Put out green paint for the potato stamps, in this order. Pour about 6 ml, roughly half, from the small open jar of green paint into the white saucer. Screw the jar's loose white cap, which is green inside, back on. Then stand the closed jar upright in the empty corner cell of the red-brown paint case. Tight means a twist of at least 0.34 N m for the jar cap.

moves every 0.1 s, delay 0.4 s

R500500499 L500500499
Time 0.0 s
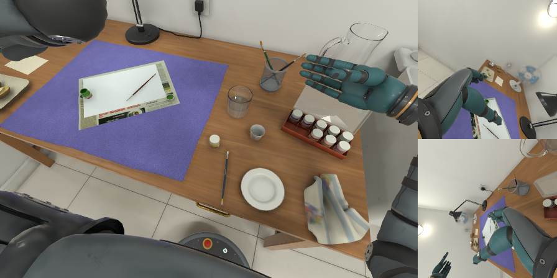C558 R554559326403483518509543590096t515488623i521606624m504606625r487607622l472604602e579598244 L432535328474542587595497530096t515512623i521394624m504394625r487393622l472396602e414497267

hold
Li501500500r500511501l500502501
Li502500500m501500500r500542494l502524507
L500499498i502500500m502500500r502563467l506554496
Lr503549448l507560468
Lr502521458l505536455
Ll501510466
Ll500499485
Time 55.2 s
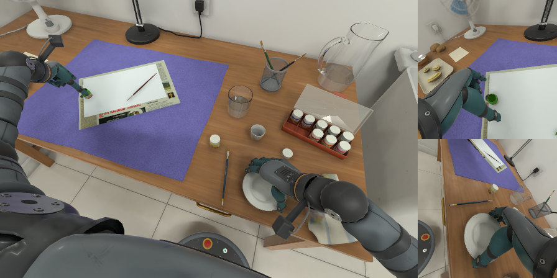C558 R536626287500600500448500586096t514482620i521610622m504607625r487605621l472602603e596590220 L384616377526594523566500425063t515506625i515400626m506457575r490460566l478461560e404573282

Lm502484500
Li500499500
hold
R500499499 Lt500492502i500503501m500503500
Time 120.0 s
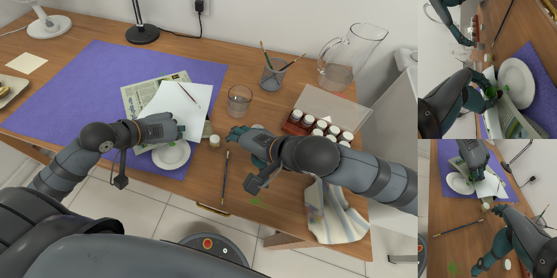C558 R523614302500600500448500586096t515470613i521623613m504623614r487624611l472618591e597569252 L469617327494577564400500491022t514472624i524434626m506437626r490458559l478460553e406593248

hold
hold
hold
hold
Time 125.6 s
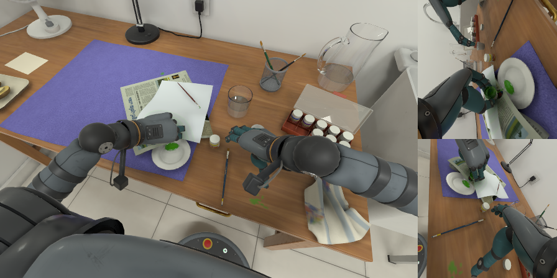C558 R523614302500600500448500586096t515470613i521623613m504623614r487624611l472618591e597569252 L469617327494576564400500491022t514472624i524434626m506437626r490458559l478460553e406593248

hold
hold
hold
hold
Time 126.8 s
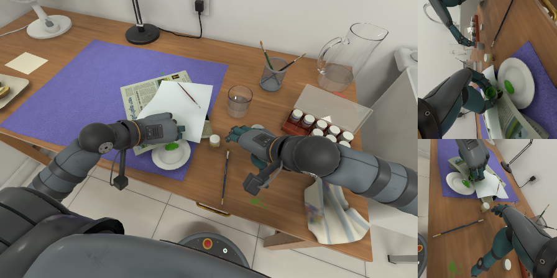C558 R523614302500600500448500586096t515470613i521623613m504623614r487624611l472618591e597569252 L469617327494576564400500491022t514472624i524434626m506437626r490458559l478460553e406593248

hold
hold
hold
hold
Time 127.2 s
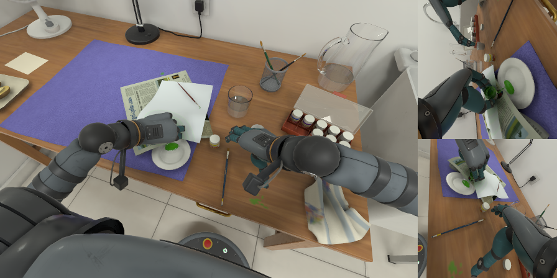C558 R523614302500600500448500586096t515470613i521623613m504623614r487624611l472618591e597569252 L469617327494576564400500491022t514472624i524434626m506437626r490458559l478460553e406593248

hold
hold
hold
hold
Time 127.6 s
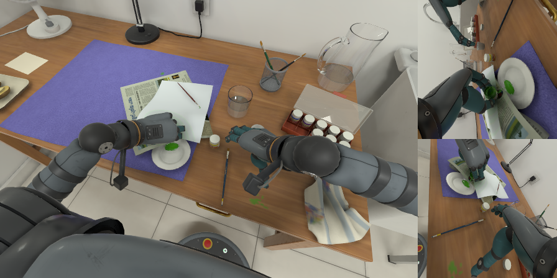C558 R523614302500600500448500586096t515470613i521623613m504623614r487624611l472618591e597569252 L469617327494576564400500491022t514472624i524434626m506437626r490458559l478460553e406593248

hold
hold
hold
hold
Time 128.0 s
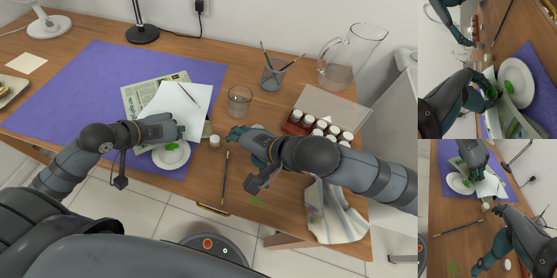C558 R523614302500600500448500586096t515470613i521623613m504623614r487624611l472618591e597569252 L469617327494576564400500491022t514472624i524434626m506437626r490458559l478460553e406593248

L501500498503500500500
L501500496506500501500
L501500495507500501500
L501500495506500500500
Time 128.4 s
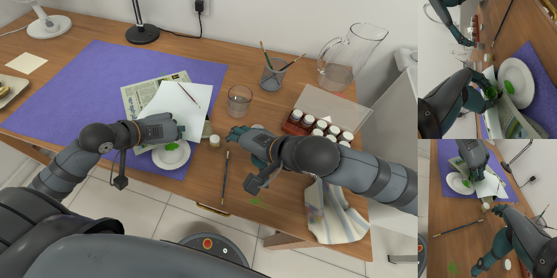C558 R523614302500600500448500586096t515470613i521623613m504623614r487624611l472618591e597569252 L469617327494576564400500491022t514472624i524434626m506437626r490458559l478460553e406593248

L500500497504500500500
hold
hold
hold
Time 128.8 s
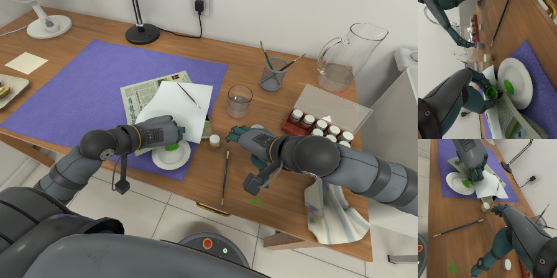C558 R523614301500600500448500586096t515470613i521623613m504623614r487624611l472618591e597569252 L469617327494572569400500491022t514472624i524434626m506437626r490458559l478460553e407593244

hold
hold
hold
hold
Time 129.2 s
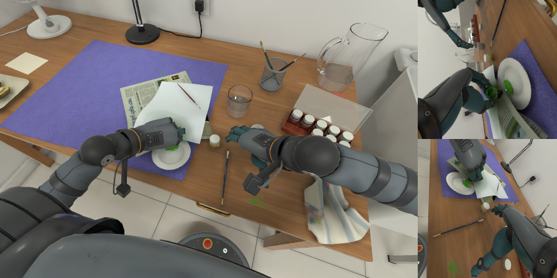C558 R523614302500600500448500586096t515470613i521623613m504623614r487624611l472618591e597569252 L469617326494569572400500491022t514472624i524434626m506437626r490458559l478460553e407594242

hold
hold
hold
hold
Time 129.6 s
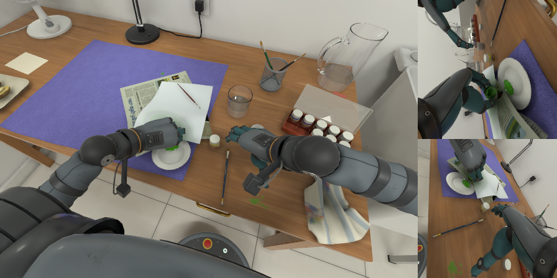C558 R523614302500600500448500586096t515470613i521623613m504623614r487624611l472618591e597569252 L469617326494569572400500491022t514472624i524434626m506437626r490458559l478460553e407594242

hold
hold
hold
hold
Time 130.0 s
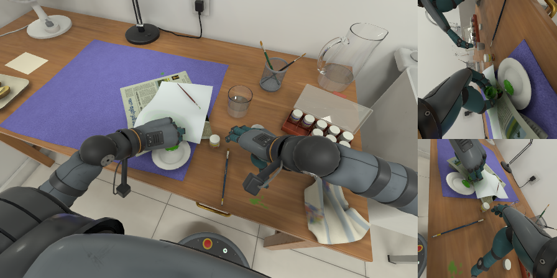C558 R523614302500600500448500586096t515470613i521623613m504623614r487624611l472618591e597569252 L469617326494569572400500491022t514472624i524434626m506437626r490458559l478460553e407594242

hold
hold
hold
hold
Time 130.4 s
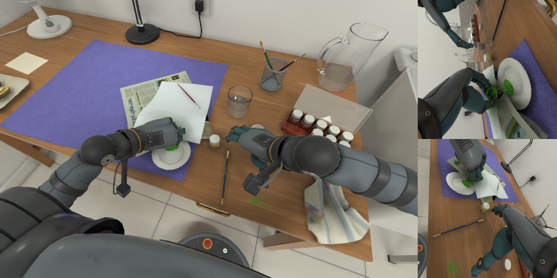C558 R523614302500600500448500586096t515470613i521623613m504623614r487624611l472618591e597569252 L469617326494569572400500491022t514472624i524434626m506437626r490458559l478460553e407594242

hold
hold
hold
hold
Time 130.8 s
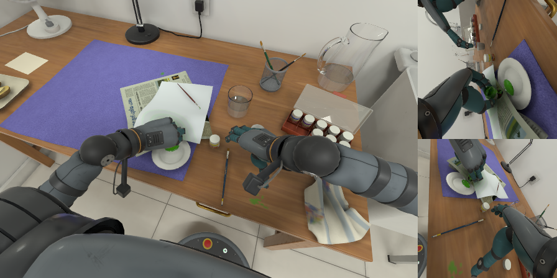C558 R523614302500600500448500586096t515470613i521623613m504623614r487624611l472618591e597569252 L469617326494569572400500491022t514472624i524434626m506437626r490458559l478460553e407594242

L500499500493500500500
L500499501486500499500
L500498503483500498500
L500497502483500498500
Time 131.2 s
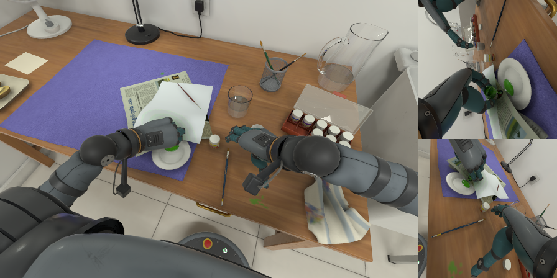C558 R523614302500600500448500586096t515470613i521623613m504623614r487624611l472618591e597569252 L469617326494569572400500491022t514472624i524434626m506437626r490458559l478460553e407594242

L500496502483500499500
L500496502483500499500
L500497502487500499500
L500498501492500499500
